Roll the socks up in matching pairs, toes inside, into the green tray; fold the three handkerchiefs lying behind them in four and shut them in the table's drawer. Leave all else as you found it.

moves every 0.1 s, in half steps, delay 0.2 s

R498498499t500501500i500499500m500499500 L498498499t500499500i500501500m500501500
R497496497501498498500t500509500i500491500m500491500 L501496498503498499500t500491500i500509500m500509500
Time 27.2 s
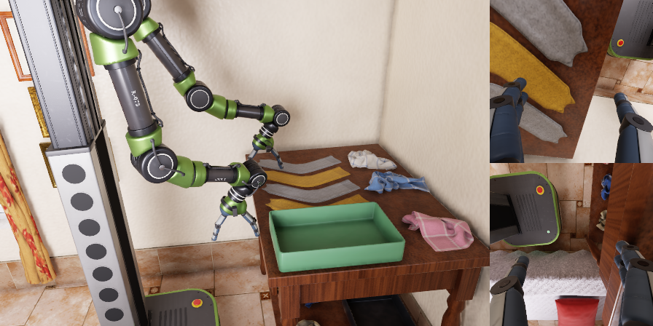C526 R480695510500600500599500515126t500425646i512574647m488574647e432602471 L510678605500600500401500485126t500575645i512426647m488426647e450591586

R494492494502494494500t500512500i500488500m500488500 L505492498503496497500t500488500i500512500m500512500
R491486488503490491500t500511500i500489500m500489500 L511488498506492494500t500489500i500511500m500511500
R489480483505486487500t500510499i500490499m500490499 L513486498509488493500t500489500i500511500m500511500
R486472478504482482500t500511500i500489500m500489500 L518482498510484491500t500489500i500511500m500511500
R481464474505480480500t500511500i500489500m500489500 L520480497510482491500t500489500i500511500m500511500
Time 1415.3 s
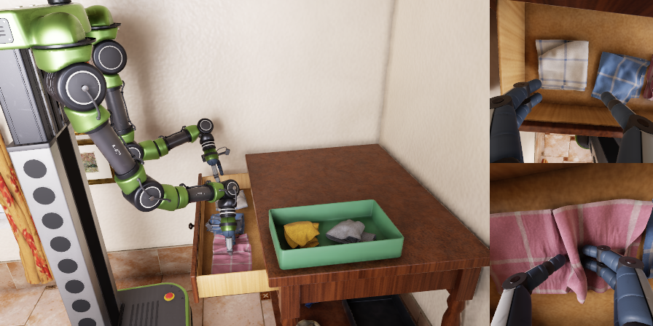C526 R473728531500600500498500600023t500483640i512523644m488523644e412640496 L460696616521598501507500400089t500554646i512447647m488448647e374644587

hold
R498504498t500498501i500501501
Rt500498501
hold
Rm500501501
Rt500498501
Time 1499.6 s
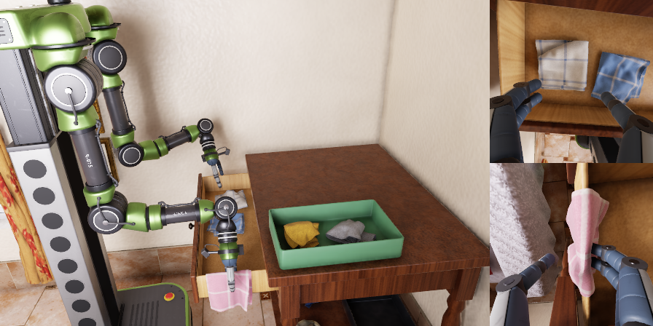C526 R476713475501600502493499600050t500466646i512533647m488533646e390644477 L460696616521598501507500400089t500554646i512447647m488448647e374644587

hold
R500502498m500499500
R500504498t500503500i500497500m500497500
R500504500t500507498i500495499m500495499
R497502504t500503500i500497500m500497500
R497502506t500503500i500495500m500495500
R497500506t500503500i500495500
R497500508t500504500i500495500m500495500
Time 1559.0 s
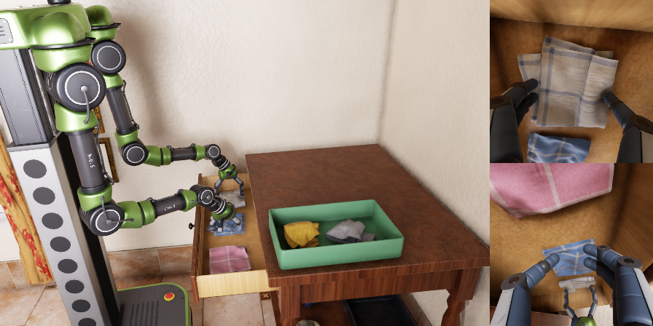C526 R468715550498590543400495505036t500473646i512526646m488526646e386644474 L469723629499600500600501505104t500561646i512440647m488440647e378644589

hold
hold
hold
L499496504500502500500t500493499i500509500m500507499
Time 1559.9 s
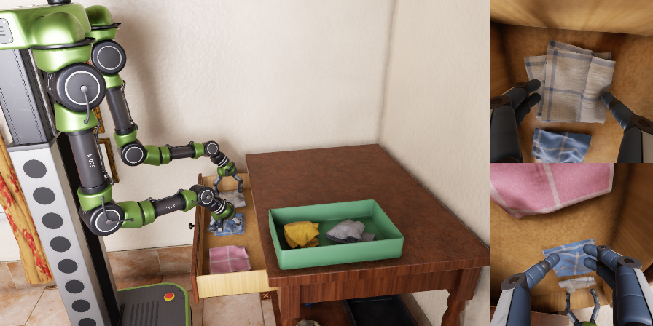C526 R468715550498590543400495505036t500473646i512526646m488526646e386644474 L468720630500600500600500504089t500554645i512448646m488447646e377644588

L503492523499508494500t500496500i500504500m500503500
L503494523499508494500t500488499i500510499m500511499
L503496523497510495500t500503500i500499500m500499500
L502498525496510497500
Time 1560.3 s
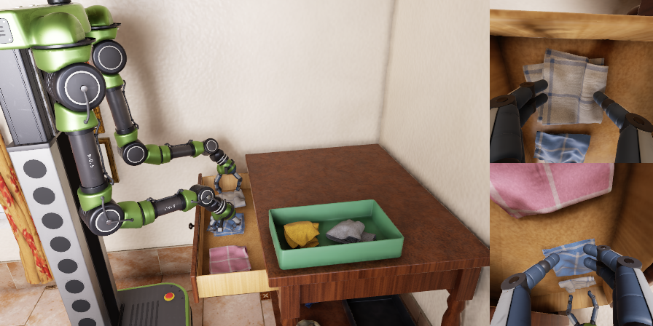C526 R468715550498590543400495505036t500473646i512526646m488526646e386644474 L469719633503600499600497500069t500543646i512457647m488457647e378644589

L502500525496510499500
L502502525496510501500
L504504525496510501500
L502506525498508502500
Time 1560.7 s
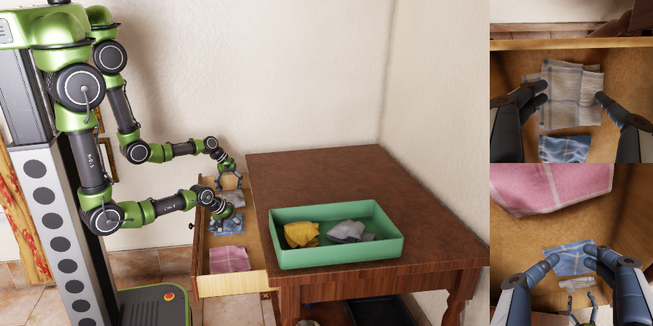C526 R468715550498590543400495505036t500473646i512526646m488526646e386644474 L470719637505600497600495495071t500545645i512456647m488456647e380644591

L503506521498506502500
L502506516498506502500
L502506510
L503506507498504502500
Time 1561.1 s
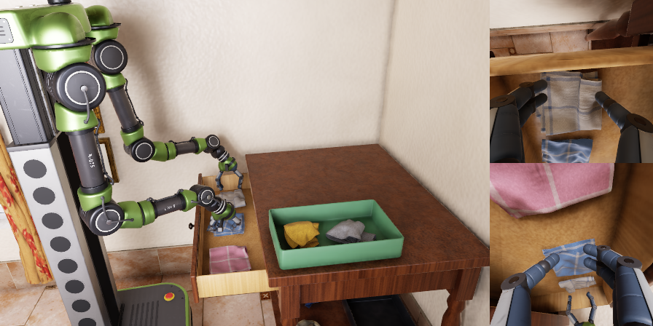C526 R468715550498590543400495505036t500473646i512526646m488526646e386644474 L470720640503600495599496490072t500545645i512456647m488456647e384643594

L502510502
L500512500499502504500
L500514498
L502514498499500504500
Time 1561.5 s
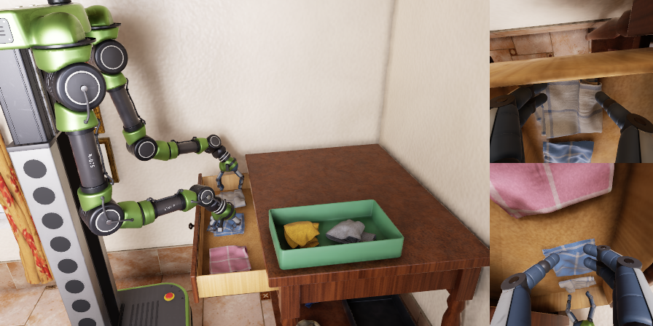C526 R468715550498590543400495505036t500473646i512526646m488526646e386644474 L471721642502600494599497488072t500545645i512456647m488456647e386643596

L502514498497500504500
L502514500
L502514500498502502500
L502514500498502502500
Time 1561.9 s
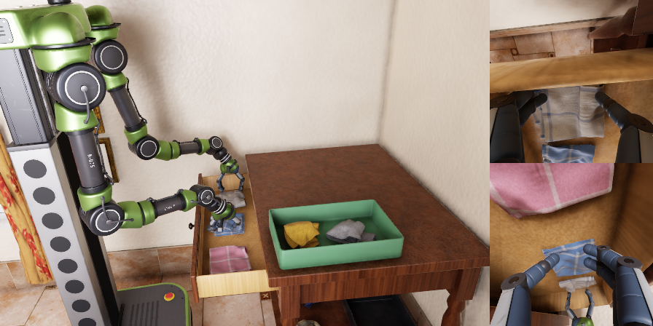C526 R468715550498590543400495505036t500473646i512526646m488526646e386644474 L471724642500600493599499488072t500545645i512456647m488456647e387643597

L502512500498502502500
L500510498
hold
L498502498
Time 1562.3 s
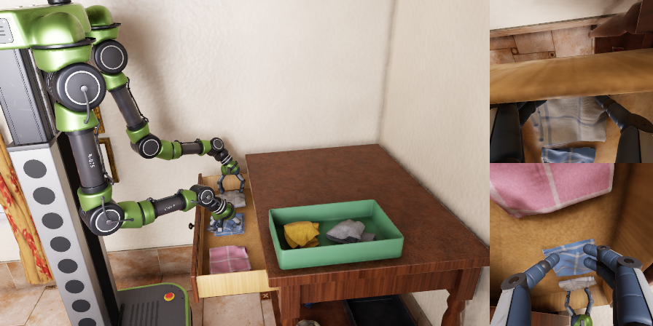C526 R468715550498590543400495505036t500473646i512526646m488526646e386644474 L471726642499600491599500487072t500545645i512456647m488456647e389642599

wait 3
L498502500t500501500
L498504498
hold
L500502498
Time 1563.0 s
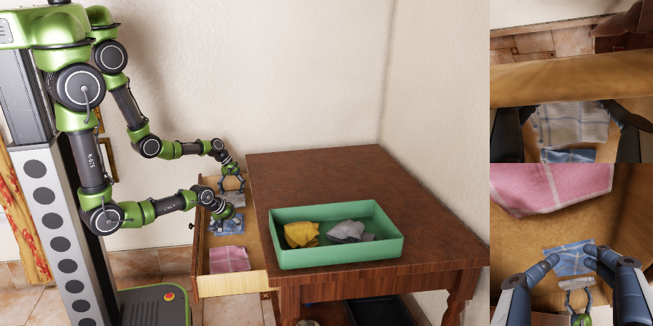C526 R468715550498590543400495505036t500473646i512526646m488526646e386644474 L471727642499600491599500487072t500545645i512456647m488456647e390642599

Li500499500
hold
L498502500
L498502500500500500500
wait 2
L498500498
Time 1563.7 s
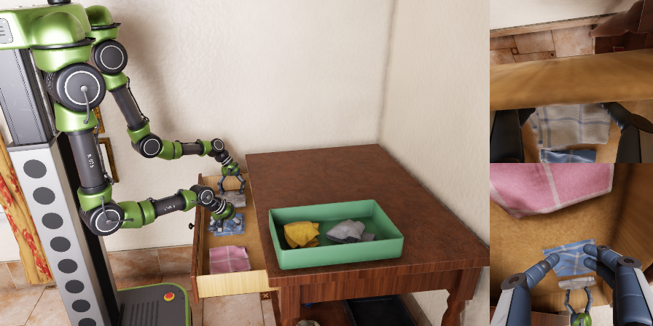C526 R468715550498590543400495505036t500473646i512526646m488526646e386644474 L472727642498600491599500487073t500546645i512456647m488455647e390642600

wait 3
L498502500494500501500
L498502502488500502500t500499500
L498500502488500502500
Lt500504500i500495500m500495500
L496502497496498499500t500515500i500485500m500487500
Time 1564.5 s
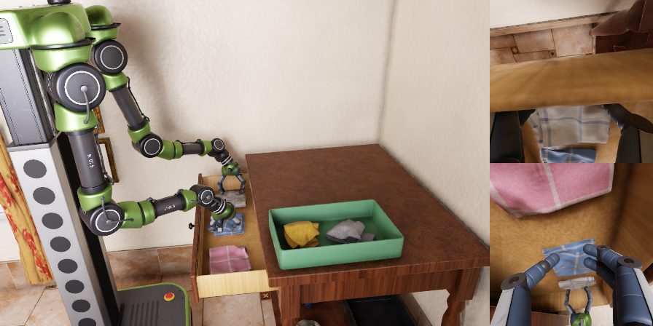C526 R468715550498590543400495505036t500473646i512526646m488526646e386644474 L472727642498599489599501487073t500546645i512456647m488456647e391642600

L492502497498494500500t500526499i500473499m500480500
L491502495500492500500t500526498i500473498m500482500
L488502496500490500500t500511499i500477496
L488498496500490498500t500501500i500490497
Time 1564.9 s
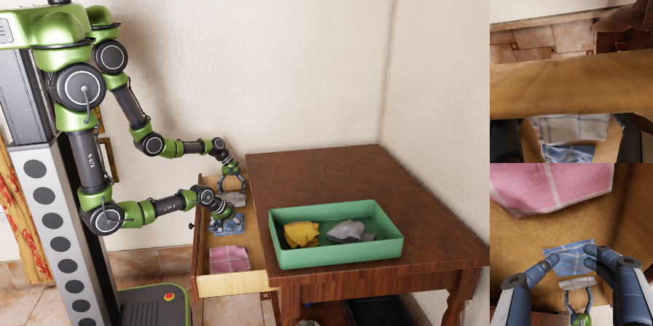C526 R468715550498590543400495505036t500473646i512526646m488526646e386644474 L472727642498599486599501488098t500559646i512443647m488444647e392641602

L488498496502490498500t500496501i500503501
L489498494502490498500i500509503
L489498494502490500500i500509502
L491498495502492500500
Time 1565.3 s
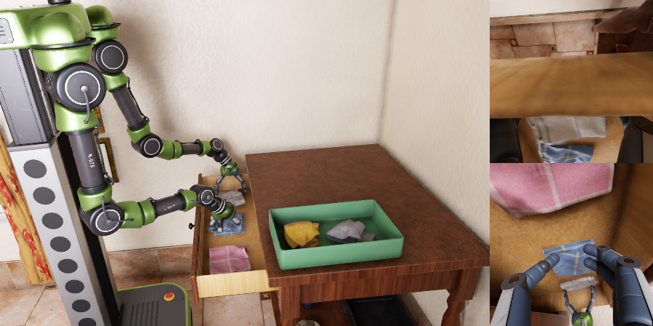C526 R468715550498590543400495505036t500473646i512526646m488526646e386644474 L470728641499599485600500493124t500570645i512424644m488433647e390642600

L491498495502492500500
L491498495504492499500
L491498493504490499500
L489498492504490501500
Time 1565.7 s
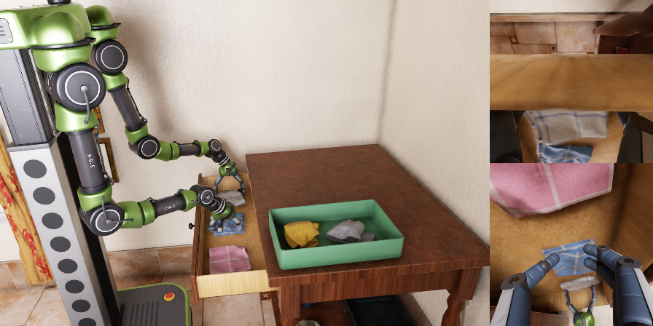C526 R468715550498590543400495505036t500473646i512526646m488526646e386644474 L468728640499599486600501498118t500569645i512433646m488433647e388643598

L491498493504490501500
L491498493504490501500
L491500493504492499500
L493496495504494499500
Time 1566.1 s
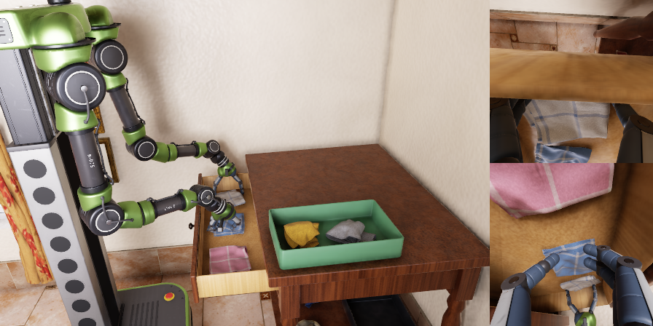C526 R468715550498590543400495505036t500473646i512526646m488526646e386644474 L467727640500599489600501503118t500569645i512433646m488433647e385643596

L494490497504496499500
L497484495506498499500
L497478495509498497500
L497472493513500494500
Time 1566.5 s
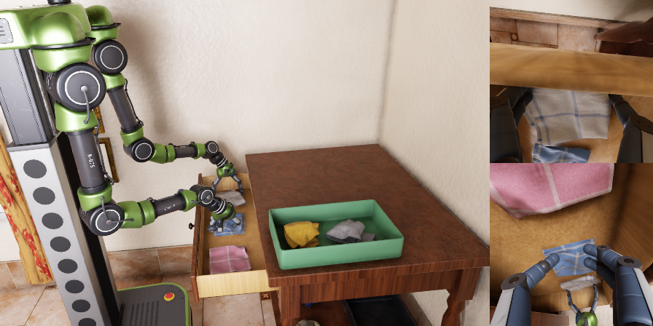C526 R468715550498590543400495505036t500473646i512526646m488526646e386644474 L466727639500600491600500507118t500569645i512433646m488433647e383644594

L498470490518500491500
L494468485520500489500
L495468483520500489500
L493468481520500491500
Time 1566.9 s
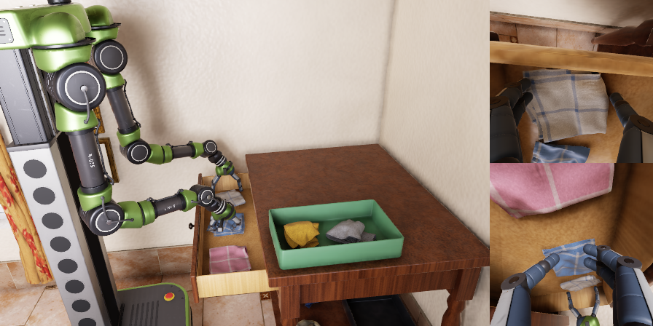C526 R468715550498590543400495505036t500473646i512526646m488526646e386644474 L466724638503600496600497507118t500569645i512433646m488433647e379644591

L493470481519500493500
L495474483519500493500
L494480485515502494500
L496488489511502496500
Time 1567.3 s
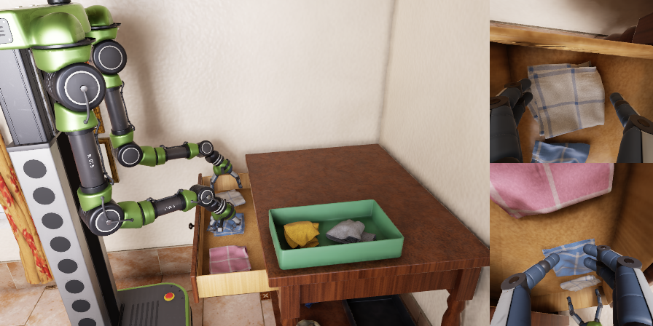C526 R468715550498590543400495505036t500473646i512526646m488526646e386644474 L465719636508599507599492507118t500569645i512433646m488433647e372644586

hold
hold
hold
hold
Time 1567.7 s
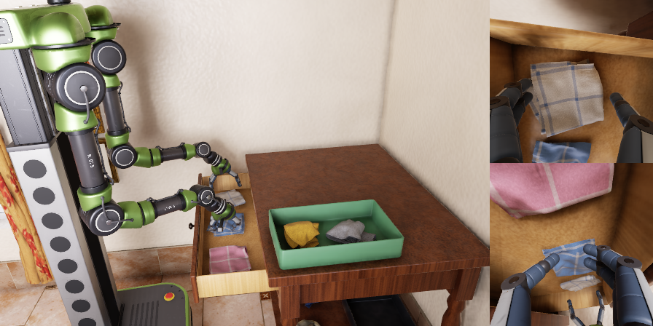C526 R468715550498590543400495505036t500473646i512526646m488526646e386644474 L465717634511598514599489505118t500569645i512433646m488433647e368644584

L498496502t500491500i500509500m500507500
L498492502498500498500t500488500i500513500m500511499
L499488504496500497500t500488500i500513501m500511500
L499484506494500497500t500489500i500513501m500511500
L499482508494500497500t500488500i500512500m500512500
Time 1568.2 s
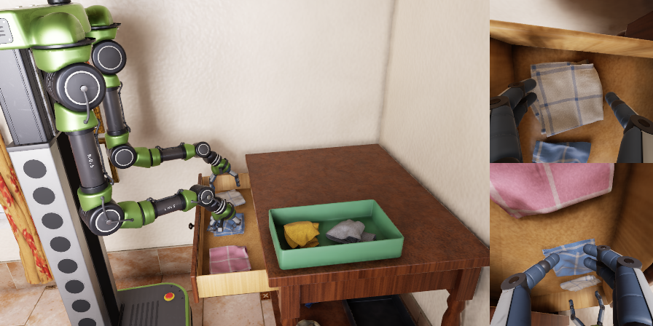C526 R468715550498590543400495505036t500473646i512526646m488526646e386644474 L465716635511598514599488505100t500559646i512443646m488442647e368644583

L499482508492500497500t500489500i500510500m500511500
L499480508492500497500t500492500i500505500m500506500
L501480508492500497500t500498500i500502500
L501480508493500495500t500492499i500507499m500507499
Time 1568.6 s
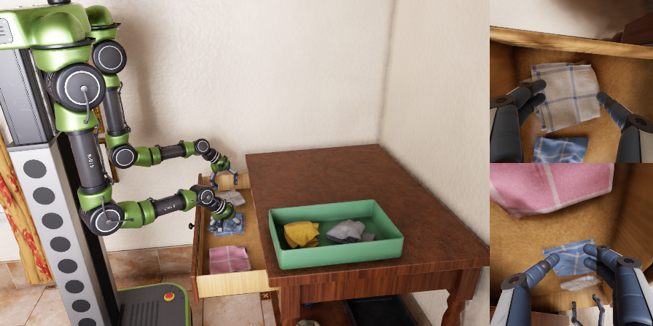C526 R468715550498590543400495505036t500473646i512526646m488526646e386644474 L465714636513599511599487505074t500546646i512455647m488454647e369644583

L499480508493500495500t500481497i500515498m500515498
L499480508492500497500t500501500i500499500m500501500
L499480508492500497500i500495501
L499480508494500497500t500511501i500492501
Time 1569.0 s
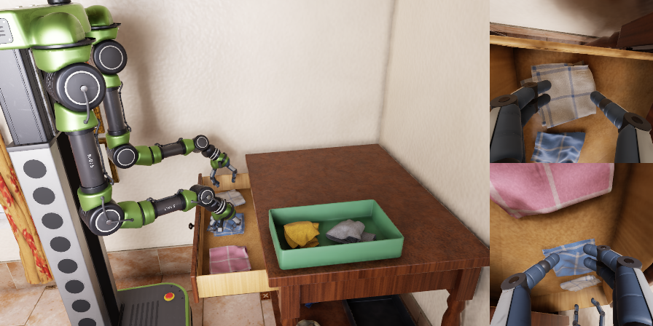C526 R468715550498590543400495505036t500473646i512526646m488526646e386644474 L465711637515599507599485506052t500534644i512465646m488464646e369644584

L501482508494498497500
L499484506494500497500
L499486506
L499490504496500497500
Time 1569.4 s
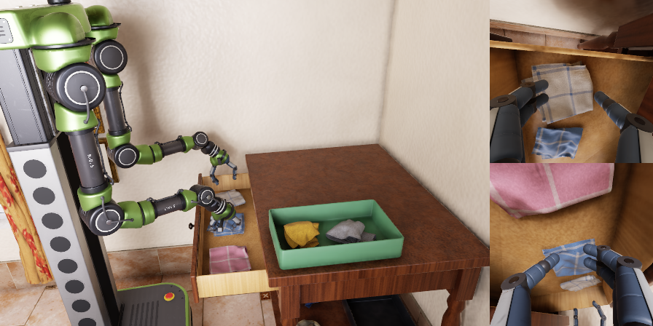C526 R468715550498590543400495505036t500473646i512526646m488526646e386644474 L465708638516599503598483507069t500544645i512458647m488458647e370644584

hold
hold
hold
R499500504498500500500t500505500i500497501m500497501
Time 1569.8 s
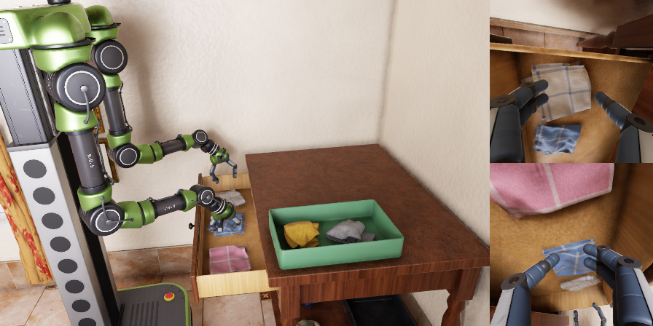C526 R468715550498590543400495505036t500473646i512526646m488526646e386644474 L465707639517598501598482507069t500544645i512457647m488458647e370644584

R499500508496500497500i500496501m500496501
R498498514495500495500t500505500i500495500m500495500
R499498518493502493500t500504500i500494500m500494500
R499498522491502493500t500505499i500496499m500496499
R500498526489502490500t500513496i500490497m500490497
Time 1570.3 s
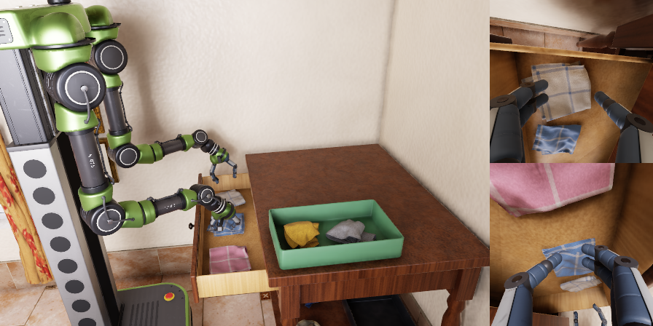C526 R468716551498591541400496505028t500478646i512523647m488523647e387644475 L465707639518598501598482507069t500544645i512457647m488458647e370644584

R500500528487502490500t500504499i500497499m500497499
R501498531486502488500t500498501i500500501m500500501
R503498531486504488500t500494502
R503498531486504488500i500502501
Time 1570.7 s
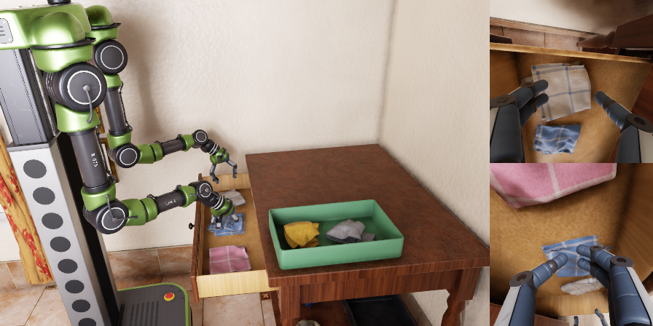C526 R468716555503593536400501506011t500487643i512515645m488515645e389644476 L465707639518598501598482507069t500544645i512457647m488458647e370644584

R503498531486504488500m500501500
R503498533486502488500
R503498531486502488500
R505498531486502488500
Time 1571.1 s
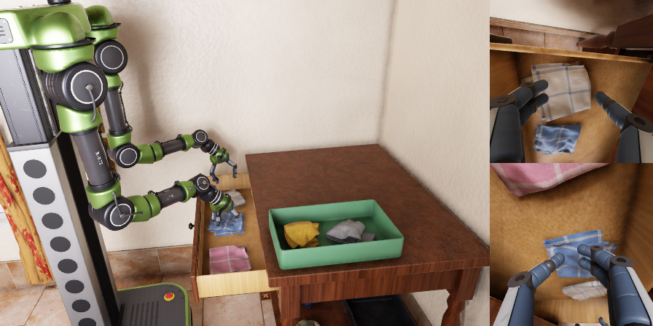C526 R469715559510595529401508508019t500481645i512518647m488517647e392644480 L465707639518598501598482507069t500544645i512457647m488458647e370644584

R505498531486504488500
R505500531486504488500
R505500531486502488500
R507500531486502488500
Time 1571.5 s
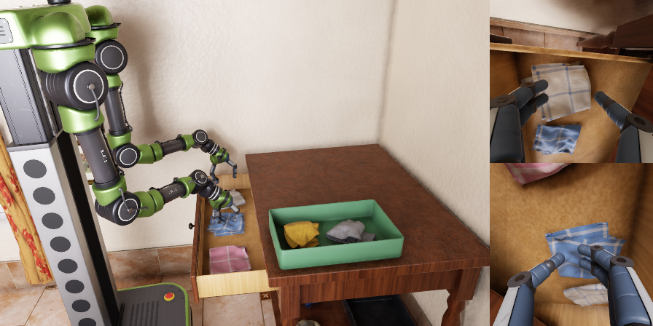C526 R470716564516596521401515508019t500481645i512518647m488518647e395644485 L465707639518598501598482507069t500544645i512457647m488458647e370644584

R507502533486502488500
R509504534486502488500
R511508536486502488500
R513514534486500488500
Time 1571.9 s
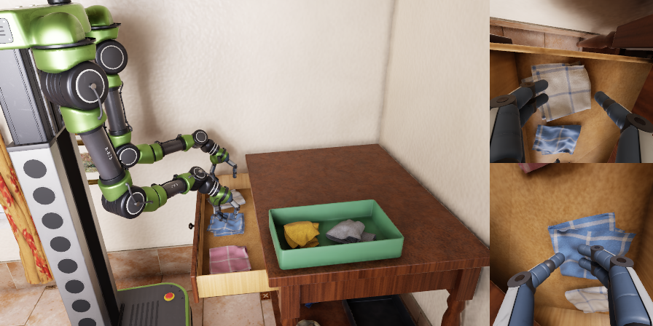C526 R472716569523596513403522508019t500481645i512518647m488518647e399643492 L465707639518598501598482507069t500544645i512457647m488458647e370644584

R511518532486500488500
R510520528486500488500
R507520521486502488500
R505522517487502490500 L498498498
